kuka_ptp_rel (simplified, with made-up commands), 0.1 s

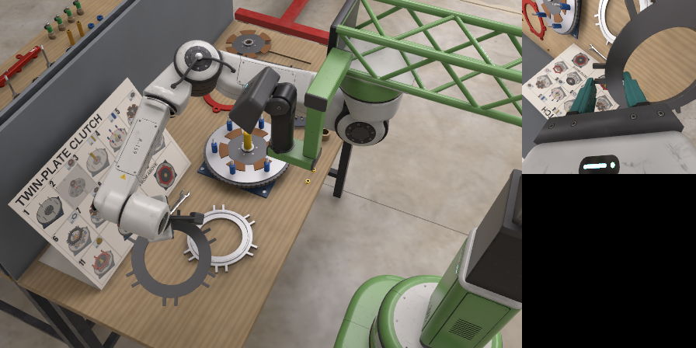R joints -12 106 -111 88 -84 100 -121, 677 317 252, 24 -46 -85, -52 68 -51, 49. Torso joints 500. Base. Camera 205 811 1250, 26 -56 -79, -91 -42 0

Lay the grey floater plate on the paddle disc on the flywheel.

PTP_REL {A1 2.87, A2 0.36, A3 0.29, A4 2.60, A5 0.94, A6 -0.77, A7 2.98}
GRIP(39.3)
SET_torso({t1 1.1})
